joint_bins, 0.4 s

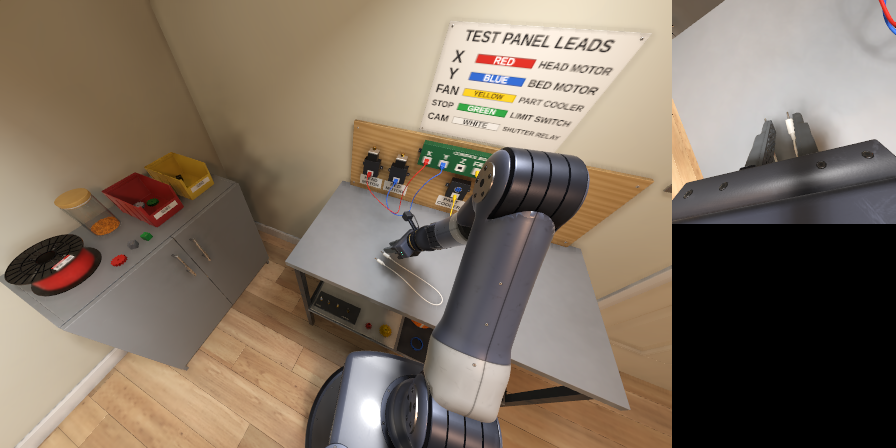R joints 2 46 100 65 35 -118, 525 98 868, 28 51 -82, 87 -49 -1, 25. Torso joints 514. Base. Camera 17 173 1537, 64 16 -75, 25 -97 0

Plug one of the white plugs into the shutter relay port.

127 148 125 152 119 101 59 128 128 128 128
